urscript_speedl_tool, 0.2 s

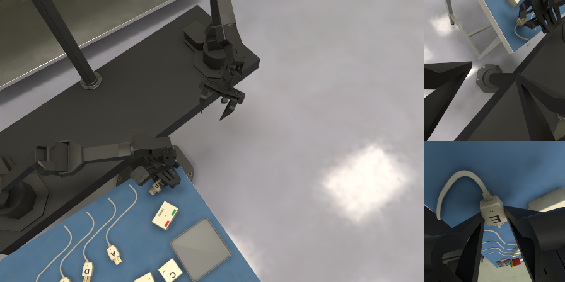R -210 1099 336, -25 92 -31, 69 -6 -72, 29. L -23 982 550, -37 80 -47, -92 -28 26, 66. Camera 1127, -2 91 41, 100 2 0

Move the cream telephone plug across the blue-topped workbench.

speedl(in_tool([0.026, -0.006, 0.040, 0.02, -0.01, 0.01]), a=5) # right
rq_move(182) # right
speedl(in_tool([0.100, 0.065, 0.129, -0.17, -0.20, 0.41]), a=5) # left
rq_move(0) # left
